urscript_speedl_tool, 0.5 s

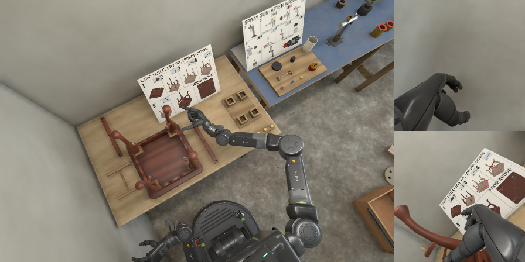R -65 996 393, -100 0 -4, -4 -1 100, 72, tips 15 -13 123, 15 106 124, 6 43 74, -10 40 66, -22 39 60. L -263 1099 -221, -90 43 -8, 21 58 79, 54, tips 15 -12 125, 24 -81 126, 6 -82 126, -10 -40 66, -21 -39 60. Base. Camera 1181, 0 95 31, 100 0 0

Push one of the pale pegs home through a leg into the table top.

speedl(in_tool([0.045, 0.112, -0.233, -0.53, 1.24, 1.50]), a=5) # right
rq_move(63) # right
set_thumb([0.000, 0.000, 0.000]) # right
set_index([0.000, 0.000, 0.000]) # right
set_middle([0.000, 0.000, 0.000]) # right
set_ring([0.000, 0.000, 0.000]) # right
set_little([0.000, 0.000, 0.000]) # right
speedl(in_tool([0.000, 0.000, -0.001, 0.00, 0.00, 0.00]), a=5) # left
rq_move(110) # left
set_thumb([0.000, 0.000, 0.000]) # left
set_index([0.000, 0.000, 0.000]) # left
set_middle([0.000, 0.000, 0.000]) # left
set_ring([0.000, 0.000, 0.000]) # left
set_little([0.000, 0.000, 0.000]) # left
set_base([0.000, 0.000, 0.000])
